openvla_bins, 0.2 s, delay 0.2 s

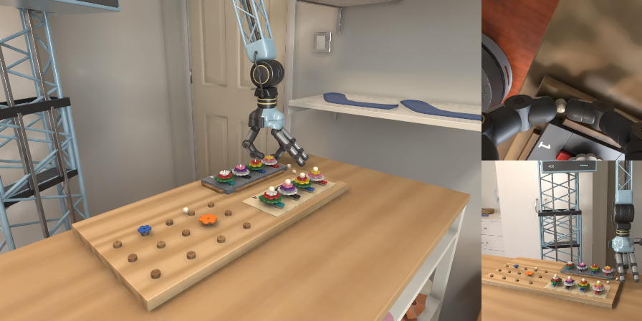R 84 -4 1075, 1 95 33, 94 11 -33, 7, tips 0 -17 158, 30 125 157, 0 13 160, -30 124 157. Camera 373, -1 -95 -32

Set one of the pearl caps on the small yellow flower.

128 123 127 128 128 128 0 128 128 128 128 124 131 128 128 128 128 124 131
